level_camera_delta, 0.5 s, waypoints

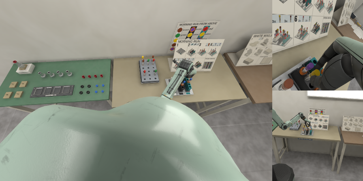R 412 728 484, 0 100 -1, 89 0 46, 4, tips 20 39 148, 21 72 150, 8 52 84, -13 49 75. Base. Camera 853, 0 90 43, 100 0 0

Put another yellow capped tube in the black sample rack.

R500504500500500500502t500498500i500501500m500500500r500500501
